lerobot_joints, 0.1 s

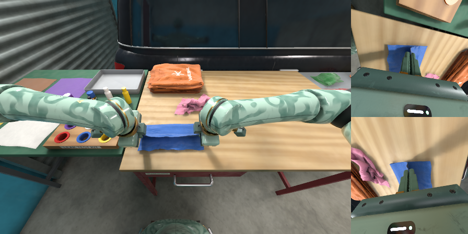R joints 99 34 -95 129 95 -108 41, 454 -105 855, 36 0 -93, -93 1 -36, 2. L joints 106 41 -103 134 92 -99 37, 449 141 858, 37 0 -93, 93 0 37, 2. Torso joints 220. Base. Head 0 49. Camera 197 0 1250, 66 0 -75, 0 -100 0
{"right_j1.pos": 98.7, "right_j2.pos": 34.2, "right_j3.pos": -95.2, "right_j4.pos": 129.4, "right_j5.pos": 95.2, "right_j6.pos": -107.9, "right_j7.pos": 41.3, "right_grip.pos": 2, "left_j1.pos": 106.0, "left_j2.pos": 41.1, "left_j3.pos": -102.9, "left_j4.pos": 133.8, "left_j5.pos": 92.2, "left_j6.pos": -99.3, "left_j7.pos": 36.9, "left_grip.pos": 2, "t1.pos": 220.1, "forward.pos": 0.0, "left.pos": 0.0, "turn_left.pos": 0.0, "pan.pos": 0.0, "tilt.pos": 48.7}

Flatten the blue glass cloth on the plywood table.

{"right_j1.pos": 98.4, "right_j2.pos": 34.2, "right_j3.pos": -95.7, "right_j4.pos": 130.0, "right_j5.pos": 94.2, "right_j6.pos": -108.1, "right_j7.pos": 42.2, "right_grip.pos": 0, "left_j1.pos": 105.6, "left_j2.pos": 40.9, "left_j3.pos": -103.4, "left_j4.pos": 134.4, "left_j5.pos": 91.1, "left_j6.pos": -99.6, "left_j7.pos": 38.0, "left_grip.pos": 0, "t1.pos": 220.2, "forward.pos": 0.1, "left.pos": 0.2, "turn_left.pos": 0.0, "pan.pos": 0.0, "tilt.pos": 48.6}
